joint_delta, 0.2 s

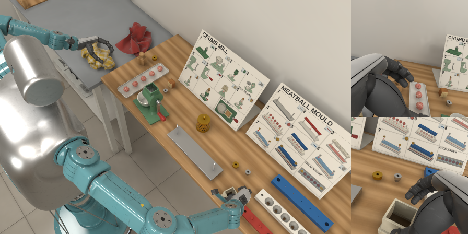R joints 65 82 -89 68 143 -31 -28, 468 -559 922, 10 42 -90, 97 -23 0, 59, tips 15 12 124, 24 86 125, 7 86 125. L joints 12 98 -27 135 19 -20 134, 440 267 1086, 31 -73 -61, -93 -37 -3, 64, tips 16 -7 124, 24 -86 126, 6 -86 125. Torso joints 359. Base. Camera -13 -752 2150, 37 42 -83, 76 -65 1

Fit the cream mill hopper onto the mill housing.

R475486505491525517475500t500499500i500498500m500498500 L500500500500500500500501t500500500i500500500m500500500 B500500500
